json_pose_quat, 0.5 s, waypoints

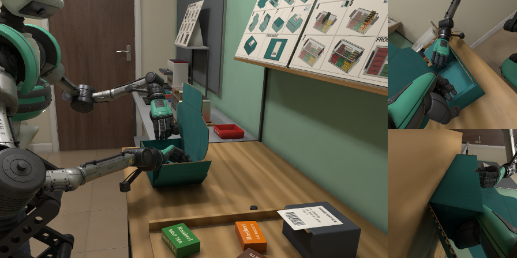R 529 -107 33, 84 4 -54, 2 100 9, 0, tips 13 41 123, 21 52 125, 5 53 125, -12 55 122, -27 54 109. L 474 126 86, 3 -3 -100, -5 100 -3, 20, tips 15 -29 124, 21 -67 127, 4 -60 122, -13 -66 121, -27 -67 109. Base. Camera 313 -1041 459, 24 93 -28, 97 -24 3
{"right": {"position": [0.529, -0.107, 0.033], "rotation": [0.477, 0.031, 0.878, 0.037], "gripper": 0.000, "thumb": [0.013, 0.041, 0.123], "index": [0.021, 0.052, 0.125], "middle": [0.005, 0.053, 0.125], "ring": [-0.012, 0.055, 0.122], "little": [-0.027, 0.054, 0.109]}, "left": {"position": [0.474, 0.126, 0.086], "rotation": [0.015, -0.026, 0.999, -0.015], "gripper": 0.020, "thumb": [0.015, -0.029, 0.124], "index": [0.021, -0.067, 0.127], "middle": [0.004, -0.060, 0.122], "ring": [-0.013, -0.066, 0.121], "little": [-0.027, -0.067, 0.109]}, "base": [0.000, 0.000, 0.000]}

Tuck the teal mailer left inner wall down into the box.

{"right": {"position": [0.531, -0.106, 0.032], "rotation": [0.482, 0.028, 0.875, 0.041], "thumb": [0.017, 0.066, 0.111], "index": [0.019, 0.034, 0.116], "middle": [0.004, 0.046, 0.121], "ring": [-0.012, 0.053, 0.121], "little": [-0.026, 0.053, 0.108]}, "left": {"position": [0.477, 0.127, 0.085], "gripper": 0.025, "thumb": [0.014, -0.028, 0.124], "index": [0.021, -0.065, 0.126], "middle": [0.004, -0.070, 0.129], "little": [-0.027, -0.068, 0.109]}}
